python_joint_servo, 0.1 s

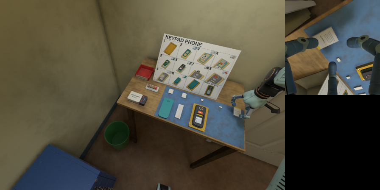R joints 14 42 81 3 49 -135, 555 -141 61, 1 1 -100, -48 87 0, 59, tips 0 -37 139, 32 19 139, -32 19 139. Torso joints 276. Base. Camera 41 235 694, 54 20 -82, 35 -94 0
arm.servo_j([0.243, 0.737, 1.420, 0.054, 0.847, -2.353])
arm.gripper.move(0.059)
arm.move_thumb(0.000, -0.037, 0.139)
arm.move_index(0.032, 0.019, 0.139)
arm.move_middle(-0.032, 0.019, 0.139)
torso.move(0.276)
base.move(0.000, 0.000, 0.000)

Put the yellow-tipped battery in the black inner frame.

arm.servo_j([0.258, 0.752, 1.389, 0.048, 0.860, -2.333])
arm.move_thumb(0.000, -0.038, 0.139)
arm.move_middle(-0.033, 0.019, 0.139)
